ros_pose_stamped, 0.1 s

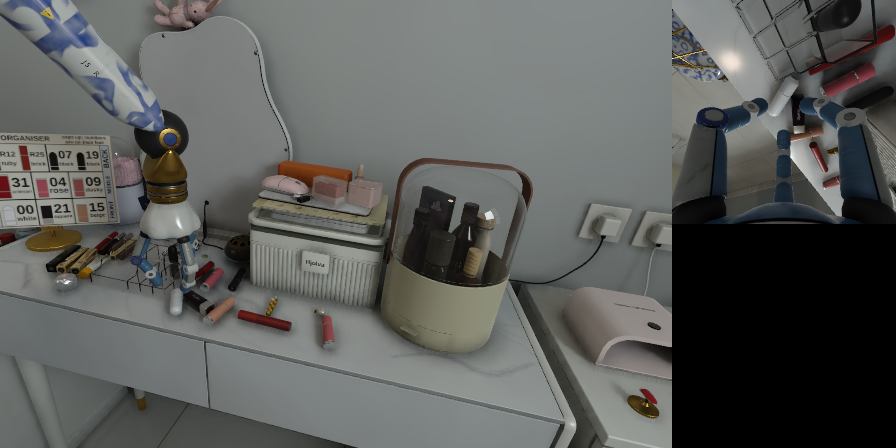R 528 -18 64, -1 0 -100, 94 -35 -1, 43, tips 0 -29 147, 25 14 147, -26 15 147. Base. Camera 370 -594 419, 63 67 -39, 75 -65 9
pose: {position: {x: 0.5280, y: -0.0185, z: 0.0637}, orientation: {x: -0.821, y: -0.571, z: 0.003, w: 0.002}}
gripper: {position: 0.0427}
thumb: {thumb_x: 0.0000, thumb_y: -0.0294, thumb_z: 0.1470}
index: {index_x: 0.0252, index_y: 0.0144, index_z: 0.1471}
middle: {middle_x: -0.0257, middle_y: 0.0146, middle_z: 0.1471}
base: {forward: 0.0000, left: 0.0000, turn_left: 0.000}

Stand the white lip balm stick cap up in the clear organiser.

pose: {position: {x: 0.5281, y: -0.0184, z: 0.0605}, orientation: {x: -0.821, y: -0.570, z: 0.004, w: 0.002}}
gripper: {position: 0.0430}
thumb: {thumb_x: 0.0000, thumb_y: -0.0295, thumb_z: 0.1470}
index: {index_x: 0.0253, index_y: 0.0144, index_z: 0.1462}
middle: {middle_x: -0.0259, middle_y: 0.0145, middle_z: 0.1471}
base: {forward: 0.0000, left: 0.0002, turn_left: 0.000}
